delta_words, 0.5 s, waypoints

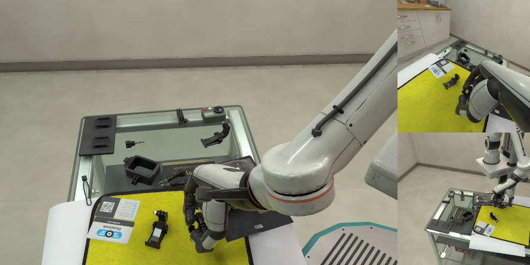R -12 614 420, -33 93 -17, -27 7 96, 9, tips 25 45 155, 25 85 157, 9 64 89, -14 60 80, -31 60 72. Camera 1565, 0 66 75, 100 0 0

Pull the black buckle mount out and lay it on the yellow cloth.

R left 1 down 9 close 9t500516493i503485492m500500500r500500500l501500500
